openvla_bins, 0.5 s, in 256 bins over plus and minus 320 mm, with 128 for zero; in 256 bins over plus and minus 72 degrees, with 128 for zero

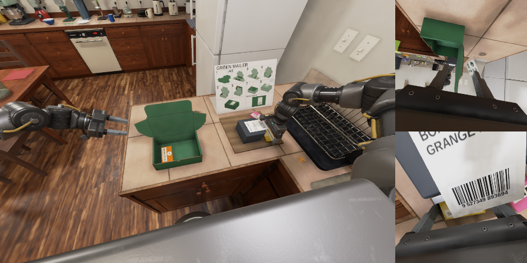R 413 20 771, -1 62 79, -9 -78 61, 110. L -326 -19 589, 82 15 55, -22 -81 54, 56. Head -12 52. Camera 644, 0 -61 -79

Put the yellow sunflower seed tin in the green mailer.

128 128 128 128 128 128 185 128 128 128 128 128 128 129 128 128
